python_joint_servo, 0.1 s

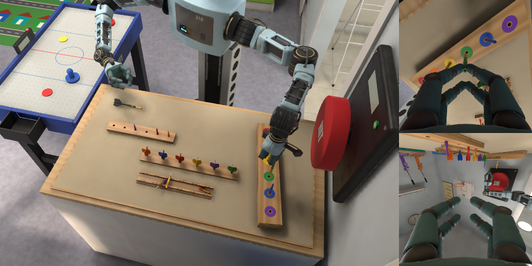R joints 42 74 -72 112 15 39 -42, 453 -124 159, 34 94 8, -94 34 0, 15, tips 19 -16 131, 19 16 131, -19 16 131, -19 -16 131. L joints 124 78 -120 73 96 -96 168, 439 562 173, -2 -1 -100, 100 -8 -2, 0, tips 19 7 131, 19 -9 131, -19 -5 130, -19 5 130. Torso joints 644. Base. Camera 1066 700 1142, -48 -34 -81, -58 82 0
right.servo_j([0.732, 1.287, -1.252, 1.949, 0.254, 0.680, -0.739])
right.gripper.move(0.015)
right.move_thumb(0.019, -0.016, 0.131)
right.move_index(0.019, 0.016, 0.131)
right.move_middle(-0.019, 0.016, 0.131)
right.move_ring(-0.019, -0.016, 0.131)
left.servo_j([2.167, 1.364, -2.101, 1.266, 1.675, -1.680, 2.938])
left.gripper.move(0.000)
left.move_thumb(0.019, 0.007, 0.131)
left.move_index(0.019, -0.009, 0.131)
left.move_middle(-0.019, -0.005, 0.130)
left.move_ring(-0.019, 0.005, 0.130)
torso.move(0.644)
base.move(0.000, 0.000, 0.000)

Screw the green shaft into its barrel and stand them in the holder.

right.servo_j([0.734, 1.286, -1.252, 1.949, 0.253, 0.679, -0.736])
right.gripper.move(0.016)
right.move_middle(-0.019, 0.017, 0.131)
right.move_ring(-0.019, -0.016, 0.130)
left.servo_j([2.165, 1.363, -2.101, 1.265, 1.675, -1.677, 2.937])
left.move_thumb(0.019, -0.006, 0.125)
left.move_index(0.019, 0.016, 0.117)
left.move_middle(-0.019, 0.015, 0.118)
left.move_ring(-0.019, -0.013, 0.118)
base.move(0.000, 0.000, -0.001)
